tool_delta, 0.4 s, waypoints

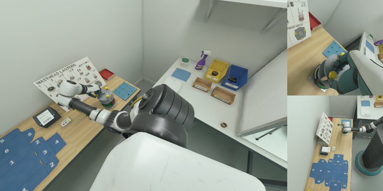R -354 579 426, 0 100 0, 47 0 88, 18, tips 14 30 124, 24 63 126, 6 62 126, -10 43 56, -22 42 51. Base. Head -69 54. Camera 1553, 0 81 59, 100 0 0

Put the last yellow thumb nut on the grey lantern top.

R499503500500500406506t500498500i500504500m500504500r500498503l500499502 B500500500 E500500
